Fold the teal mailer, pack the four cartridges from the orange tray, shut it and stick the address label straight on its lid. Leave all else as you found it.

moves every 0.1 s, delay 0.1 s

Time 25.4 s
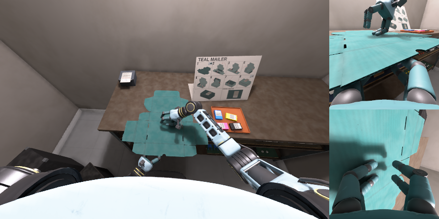C557 R499656331433574504426433504030t519479630i519525631m481525631r481479630e571610261 L486671291558503581581500442032t519524631i519476631m481476631r481524631e416610217 E504556

R498508512500502500500t500484503r500481502
R498509517t500484503r500480502
R498509519500502500500t500484503
R499510518t499483502r500481502
R499510516500502500500r500480502
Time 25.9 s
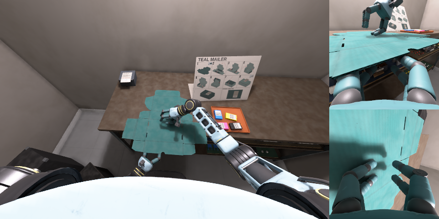C556 R499656335433574505426433505032t519477631i519525631m481525631r481477631e569609265 L486671292558503581581500442032t519524631i519476631m481476631r481524631e416610218 E504556

R500505513
R500498508t499483502r500480502
R505490503500500500500t499483502r500480502 L500501502
R511482497500499500500
R513483487t499490500r500487500
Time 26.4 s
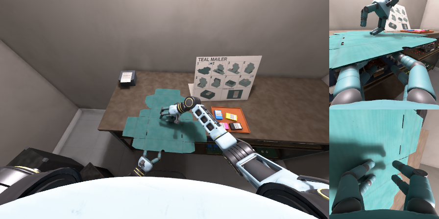C557 R499654338434574506426433507038t519471632i519525631m481525631r481471632e569608266 L486671291558503581581500442032t519524631i519476631m481476631r481524631e416610217 E504556

R509487477t500510498i500492498m500492498r500511498
R504499475t501526494i500478492m500478492r500535491
R501511481501499500500t501535489i500465483m500465483r500549481
R500518490t500502500i500507502m500507502r500503500
R500519496500499500500
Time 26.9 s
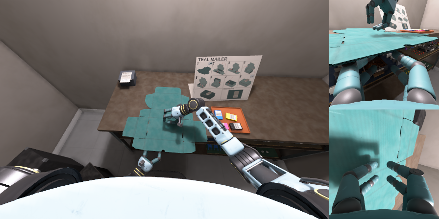C557 R501651331434574505426433506007t519485628i519507625m481507625r481488627e573610260 L486671291558503581581500442032t519524631i519476631m481476631r481524631e416610217 E504556

R500516499m500520507
R500513499
R500509499
Rt500495501r500495501
Rt500493502r500493501
